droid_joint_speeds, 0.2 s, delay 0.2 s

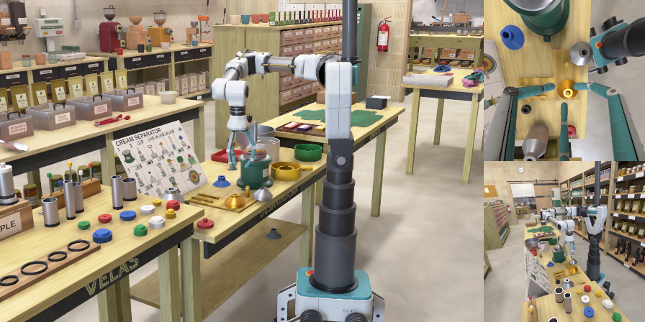R joints 95 27 -102 112 -92 80 140, 390 -5 156, -1 -1 -100, -57 82 0, 46, tips 0 -29 199, 25 15 200, -25 14 199. Torso joints 341. Base. Camera 128 1944 773, 12 -95 -29, -99 -13 0

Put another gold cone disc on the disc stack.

[-0.27, -0.17, -0.12, -0.26, -0.25, -0.16, -0.01, 0.74, 0.000, 0.000, 0.000, 0.000, 0.000, 0.000, 0.000, 0.000, 0.000, 0.000, 0.000, 0.000, 0.00]
